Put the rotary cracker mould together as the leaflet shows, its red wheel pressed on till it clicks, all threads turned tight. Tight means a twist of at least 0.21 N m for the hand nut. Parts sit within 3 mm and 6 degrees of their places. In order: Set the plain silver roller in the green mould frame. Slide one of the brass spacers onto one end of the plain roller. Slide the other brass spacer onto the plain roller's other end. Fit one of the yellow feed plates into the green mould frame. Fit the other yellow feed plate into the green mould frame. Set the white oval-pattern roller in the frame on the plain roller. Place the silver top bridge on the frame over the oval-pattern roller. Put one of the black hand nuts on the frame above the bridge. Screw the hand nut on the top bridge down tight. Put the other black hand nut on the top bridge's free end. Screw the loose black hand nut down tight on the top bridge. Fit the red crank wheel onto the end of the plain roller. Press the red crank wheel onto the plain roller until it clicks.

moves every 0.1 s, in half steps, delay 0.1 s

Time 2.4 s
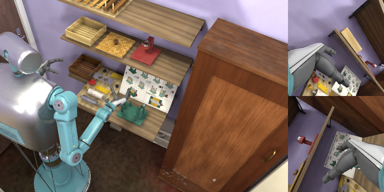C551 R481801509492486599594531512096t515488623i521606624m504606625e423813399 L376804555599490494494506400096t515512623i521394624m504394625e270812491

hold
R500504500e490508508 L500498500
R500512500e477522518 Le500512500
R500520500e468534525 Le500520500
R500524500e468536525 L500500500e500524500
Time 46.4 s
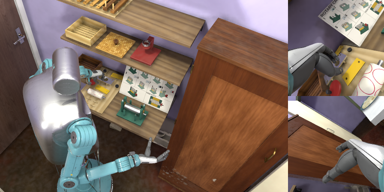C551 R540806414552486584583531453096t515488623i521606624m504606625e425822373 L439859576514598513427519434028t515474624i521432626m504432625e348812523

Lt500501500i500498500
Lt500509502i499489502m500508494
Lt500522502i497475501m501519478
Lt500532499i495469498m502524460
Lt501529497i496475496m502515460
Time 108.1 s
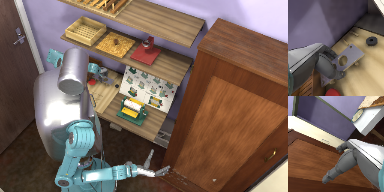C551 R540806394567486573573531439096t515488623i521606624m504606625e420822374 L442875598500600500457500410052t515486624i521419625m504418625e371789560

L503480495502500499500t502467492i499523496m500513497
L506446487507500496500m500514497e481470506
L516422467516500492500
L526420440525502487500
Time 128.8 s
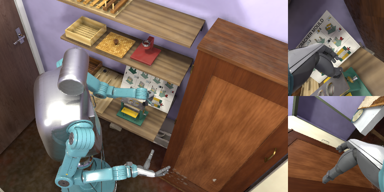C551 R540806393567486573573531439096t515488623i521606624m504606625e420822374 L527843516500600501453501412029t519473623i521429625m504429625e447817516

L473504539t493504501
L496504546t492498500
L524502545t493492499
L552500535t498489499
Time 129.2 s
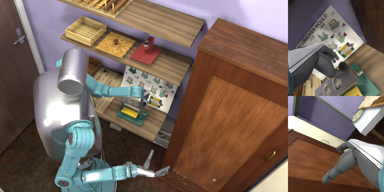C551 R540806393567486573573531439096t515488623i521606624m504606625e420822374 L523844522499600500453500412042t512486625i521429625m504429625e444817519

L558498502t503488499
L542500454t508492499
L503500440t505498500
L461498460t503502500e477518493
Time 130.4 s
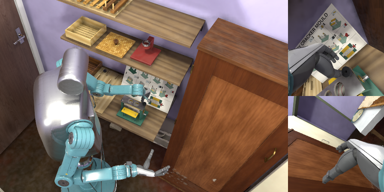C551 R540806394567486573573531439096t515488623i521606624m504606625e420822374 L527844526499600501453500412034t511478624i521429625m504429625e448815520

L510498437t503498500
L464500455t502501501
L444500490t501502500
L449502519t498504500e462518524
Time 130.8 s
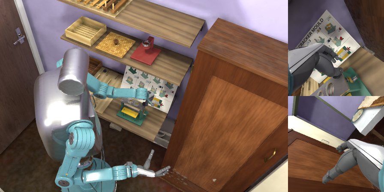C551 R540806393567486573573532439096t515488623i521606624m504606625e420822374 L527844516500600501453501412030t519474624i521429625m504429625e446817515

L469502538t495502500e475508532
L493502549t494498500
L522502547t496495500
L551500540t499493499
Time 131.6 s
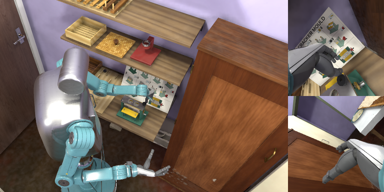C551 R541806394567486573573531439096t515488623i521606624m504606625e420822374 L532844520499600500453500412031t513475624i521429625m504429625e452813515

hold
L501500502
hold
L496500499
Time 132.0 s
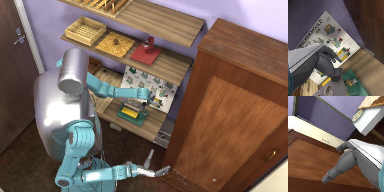C551 R540806394567486573573531439096t515488623i521606624m504606625e420822374 L533844518500600501453500412033t515477624i521429625m504429625e452813514

L469500496
L443500494
L443502507
L458502525t496501501e467514528
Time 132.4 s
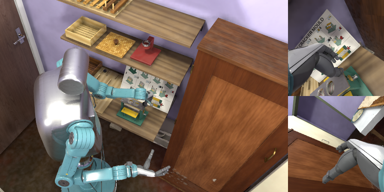C551 R541806393567486573573531439096t515488623i521606624m504606625e420822374 L526844516500600500453500412033t520477624i521429625m504429625e445818516

L481502542t493499500
L505502551t492495500
L536500545t496492499
L556500523t500492499
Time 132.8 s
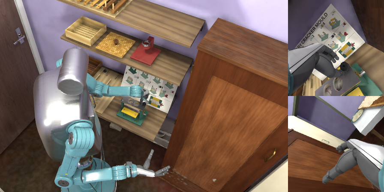C551 R540806394567486573573531439096t515488623i521606624m504606625e420822374 L523844525500600501453500412037t512480625i521429625m504429625e445817521

L553500476
L528498440t503499500
L476498441t503502500
L435500465
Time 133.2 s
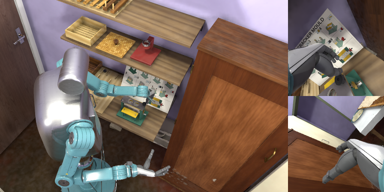C551 R540806393567486573573531439096t515488623i521606624m504606625e420822374 L531844518499600501453500412031t514475624i521429625m504429625e450815515

L443502488t500503500
Lt496502500
hold
hold
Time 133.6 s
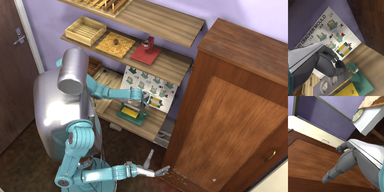C551 R540806394567486573573531439096t515488623i521606624m504606625e420822374 L522844516500600501453501412033t515477624i521429625m504429625e444818515

L499500498
hold
hold
hold
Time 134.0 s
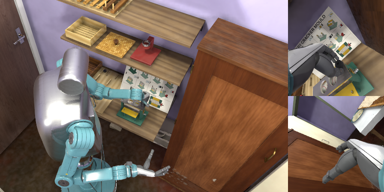C551 R540806394567486573573531439096t515488623i521606624m504606625e420822374 L522844516500600501453501412033t515477624i521429625m504429625e444818515

Lt500498500i500502500m500503500
Lt500496500i500504500m500505500
Lt500496500i500504500m500505500
Lt500496500i500504500m500506500
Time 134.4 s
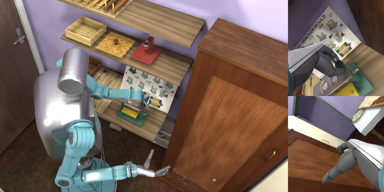C551 R540806394567486573573531439096t515488623i521606624m504606625e420822374 L522844515500600501453500412028t515475624i521432625m504433626e444818515

Lt500499500i500504500m500506500
Lt500501500i500504500m500506500
Li500499500m500506500
Lt501493499i500504499m500502499
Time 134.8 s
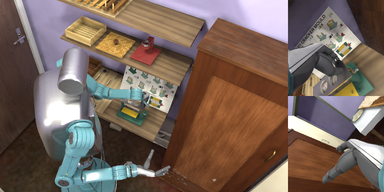C551 R540806394567486573573531439096t515488623i521606624m504606625e420822374 L523844516500600501453501412023t515475624i521434626m504439626e444818515

Lt502480495i499511497m501504497
Lt502476493i499514496m501506496
L500500500500504500500t502479493
L503500501500530500500t503479493i499515495m500508497e486502532
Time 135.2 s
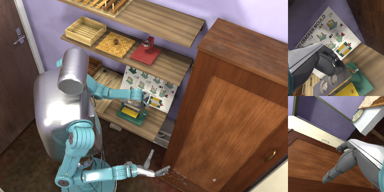C551 R540806393567486573573531439096t515488623i521606624m504606625e420822374 L522844515500600501452500412019t514471624i521435625m504439625e444818515

L503500501500558500500
L503500501500574500500t502478493i499516495m500508497e466498575
L503500501500578500500t500475491i500518494m501507497
L502500499498578501500t499472489i500520493m501507497
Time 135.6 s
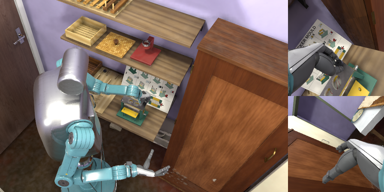C551 R540806394567486573573531439096t515488623i521606624m504606625e420822374 L522844516500600502417501444018t519471624i521436625m504442625e438818529

L502500499498578501500t498470488e474480572
L504500499498578501500i499521492
L503500497500578500500m500507497
L503500495497578499500
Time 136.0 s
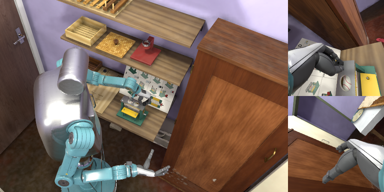C551 R540806394567486573573531439096t515488623i521606624m504606625e420822374 L523844516500600502400500496016t521470624i521435625m504444624e434813543

L501498496497572499500t494471489m501505498
L501498496498548501500
Lt490472488i499523491m501503498
hold
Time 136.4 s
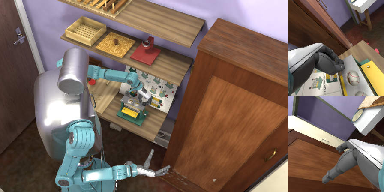C551 R540806394567486573573531439096t515488623i521606624m504606625e420822374 L523844517500600501405500530015t524470624i520434626m504445624e434808549

Lt488472488
hold
L499500498500500500500t487472488i501524491
hold
Lt485472488m500503499
Li500522492
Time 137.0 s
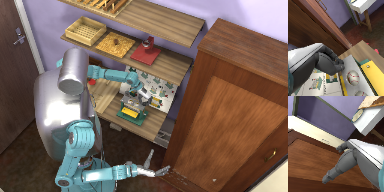C551 R540806394567486573573531439096t515488623i521606624m504606625e420822374 L523844517501600501404501529015t523470624i521434626m504444624e434809549

L500500500500500500500
hold
Lt487472488i498524491
hold
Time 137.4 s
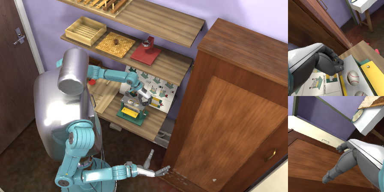C551 R540806393567486573573531439096t515488623i521606624m504606625e420822374 L523844516501600501404501528016t519470624i520434626m504444624e433809549

Lt491480493i499517495m501502499
L501500497500496500500t498494499i501505499m500501500
L501498496500490500500t501500500i501499500m500499500
L500498494501488502500t501501500i501498500
L501498496501488502500t500501500i501498500m500498500
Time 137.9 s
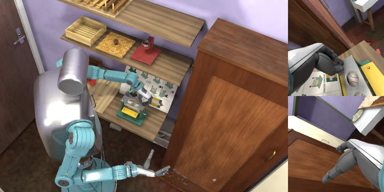C551 R540806394567486573573531439096t515488623i521606624m504606625e420822374 L523844516501600501403501523020t520472625i521432626m504443625e433810548

L501496496498492501500t500502500i501498500m500498500
L499494496498496501500t499505500i501495500m500491500
L499490498500498500500t496506500i500496500m501486500
L500482500t496503500i499499500m501486500
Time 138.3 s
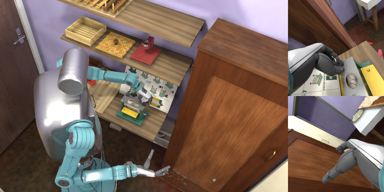C551 R540806394567486573573531439096t515488623i521606624m504606625e420822374 L523843516500600500402500518028t520476625i522428626m504436625e434810547

L500476500m500494500
L501476502t498499500m499500500
L500484500m500503500
hold
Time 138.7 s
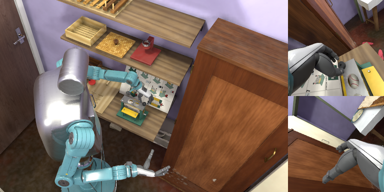C551 R540806394567486573573531439096t515488623i521606624m504606625e420822374 L523839516500600501402500518035t516478625i521428626m504428625e435809548

Li500501500
hold
hold
L486496520502498493500i500500499m500499501
L465488546502498482500
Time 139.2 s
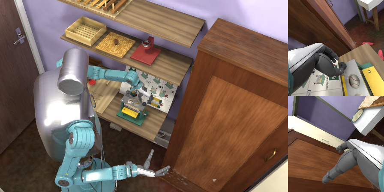C551 R540806393567486573573531439096t515488623i521606624m504606625e420822374 L523838516501600501402501518033t515477625i521429626m504429625e433809549

L445490567504496473500i500499500m500499500
L434496579507494470500
L431504584509492471500
L431508584511490475500
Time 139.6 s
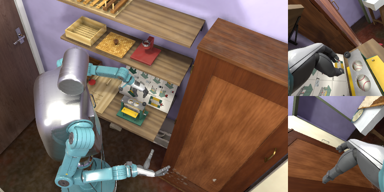C551 R540806394567486573573531439096t515488623i521606624m504606625e420822374 L510837533522597506403521514034t515477625i521428626m504428625e409806559

L433510584512488479500
L433512584513486481500
L435516583512484485500
L435518583511482490500
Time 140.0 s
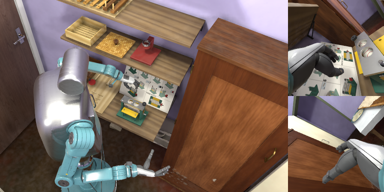C551 R540806394567486573573531439096t515488623i521606624m504606625e420822374 L498838549534593516406533508034t515477625i521428626m504428625e387799562

L436518585510480492500
L436520585507478496500
L436520585504476499500
L438520584503476501500
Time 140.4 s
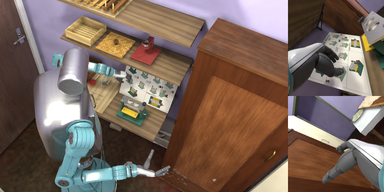C551 R540806394567486573573531439096t515488623i521606624m504606625e420822374 L485842567535590526407537496034t515477625i521428626m504428625e373795557

L438522584501474502500
L438522584497472503500
L438522584493472504500
L440522586491470503500
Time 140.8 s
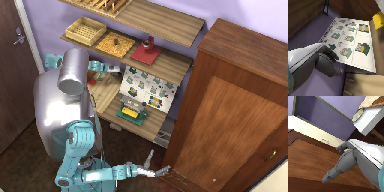C551 R540806393567486573573531439096t515488623i521606624m504606625e420822374 L471846585528591531409536478034t515477625i521428626m504428625e366792554

L440524586488468502500
L440526584486468503500
L443526581484466503500
L446526577484466501500
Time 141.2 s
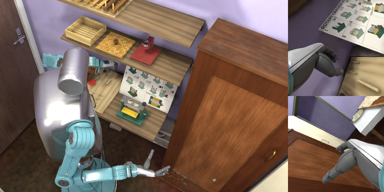C551 R540806394567486573573531439096t515488623i521606624m504606625e420822374 L458852603520594527416531455034t515477625i521428626m504428625e364790554

L449526574483466499500
L450530572485466501500
L456530563485468501500
L464528550487472500500e517500513
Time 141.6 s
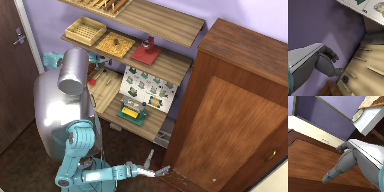C551 R540806394567486573573531439096t515488623i521606624m504606625e420822374 L447858618514597520430524433034t515477625i521428626m504428625e367790556

L475520534492482501500e511500509
L489510516498492501500e505502503
L497502503500498500500
hold
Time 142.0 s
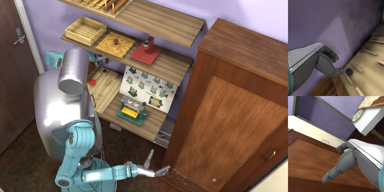C551 R540806394567486573573531439096t515488623i521606624m504606625e420822374 L443861624512598516438520424034t515477625i521428626m504428625e368790558

hold
hold
hold
Le501522485
Le503540472
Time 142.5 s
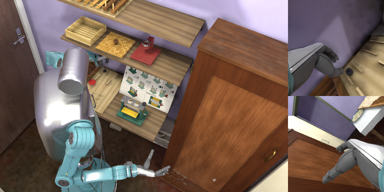C551 R540806394567486573573531439096t515488623i521606624m504606625e420822374 L443861624512598516438520424034t515477625i521428626m504428625e368792557

Le507548466
Le511548465
Le518548465
Le516538471
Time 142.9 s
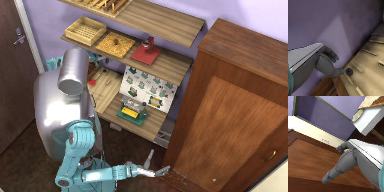C551 R540806394567486573573531439096t515488623i521606624m504606625e420822374 L443861624513598516438520424034t515477625i521428626m504428625e371802550

hold
L502500499
hold
hold
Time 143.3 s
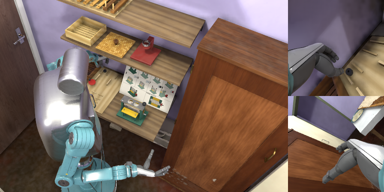C551 R540806394567486573573531439096t515488623i521606624m504606625e420822374 L443861624513598516438520424034t515477625i521428626m504428625e372804548

L501520502492500507500
L503540501485500511500
L503546503482500515500
L503544503482500515500
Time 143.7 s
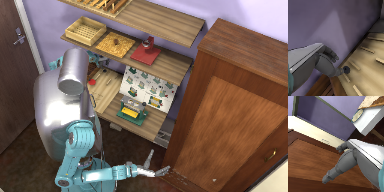C551 R540806394567486573573531439096t515488623i521606624m504606625e420822374 L443869624504600506437507423034t515477625i521428626m504428625e376803552

L501540502487500511500
L500540500492500507500
L500534500
L500528500
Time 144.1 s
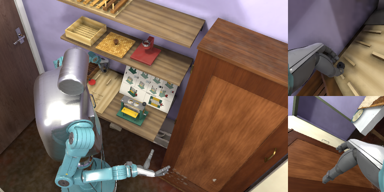C551 R540806394567486573573531439096t515488623i521606624m504606625e420822374 L443876624500600500437500423034t515477625i521428626m504428625e382803555

L500516500
L500506500
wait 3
Lt500494500i500506500m500505500
hold
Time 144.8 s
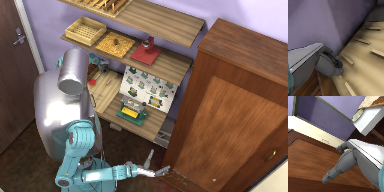C551 R540806394567486573573531439096t515488623i521606624m504606625e420822374 L443878624500600501437500423034t515477625i521429626m504428625e383804555

Lt500494500i500506500m500505500
Lt500495500i500506500m500505500
Lt500500499i500501500m500505500
Lm500502500
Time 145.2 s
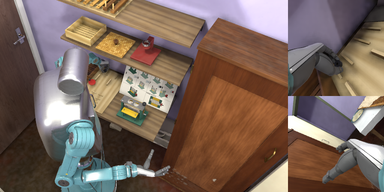C551 R540806394567486573573531439096t515488623i521606624m504606625e420822374 L443878624500600501437501423023t515472625i521434626m504435626e383804555

Lt500492498i500506498m500501499
Lt501485497i500510498m500502499
Li500509498
Lt501488497m500503498
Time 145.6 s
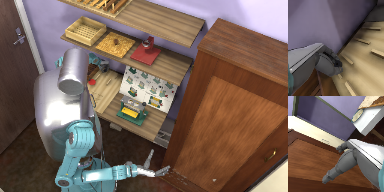C551 R540806394567486573573531439096t515488623i521606624m504606625e420822374 L443878624500600501437500423021t515471624i522436626m504435626e383804555

L504482499i499509497m500504498
L509448495504500499500t501488497
L523426482511500494500
L538422462516498492500t502487497
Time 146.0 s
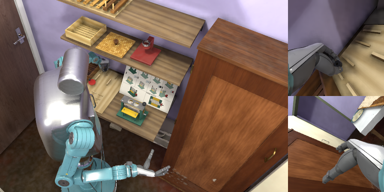C551 R540806394567486573573531439096t515488623i521606624m504606625e420822374 L444871623501600503437503423021t515471624i521436626m504435625e379803554

L548430442518498492500t502485496i499510497m500504499
L550436430518498490500t502484495i499511496m500505498
L550446422513498489500t502483495
L546452417508498491500
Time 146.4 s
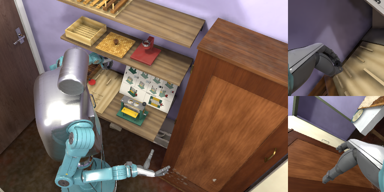C551 R540806394567486573573531439096t515488623i521606624m504606625e420822374 L454857611508599515439517423020t515471624i521436625m504435625e375810543

L546458413504498492500
L546462411
L543464407499498496500
L540468406497498497500
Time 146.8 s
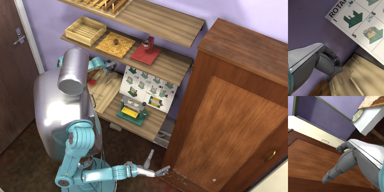C551 R540806394567486573573531439096t515488623i521606624m504606625e420822374 L464848593512598518441522422020t515471624i521436625m504435625e379817534

L540470406496498499500
L539472404
L539476404496498501500
L537478403496498501500
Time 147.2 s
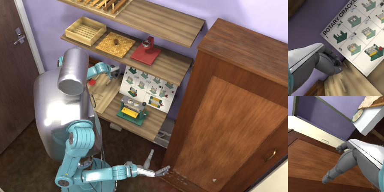C551 R540806394567486573573531439096t515488623i521606624m504606625e420822374 L472841572512598517442521421020t515471624i521436625m504435625e386823525

L534480400496498501500
L533482398e542518462
L531486399500498500500e536510481
L527488398e535508484
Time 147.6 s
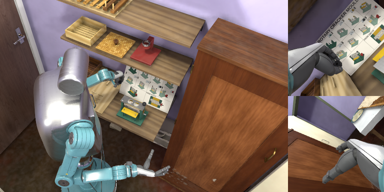C551 R540806393567486573573531439096t515488623i521606624m504606625e420822374 L480837551512598515444519420020t515471624i521436625m504435625e395826518

L522492397500498500500e535506486
L519496394502498499500e533508472
L513508407e520506459
L505520429502500499500e504504461
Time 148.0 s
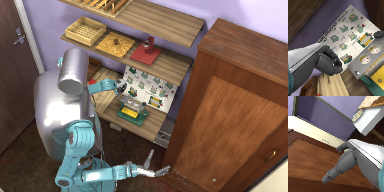C551 R540806394567486573573531439096t515488623i521606624m504606625e420822374 L484836529512598517445521419020t515471624i521436625m504435625e401828512

L500522456
hold
hold
L500500500
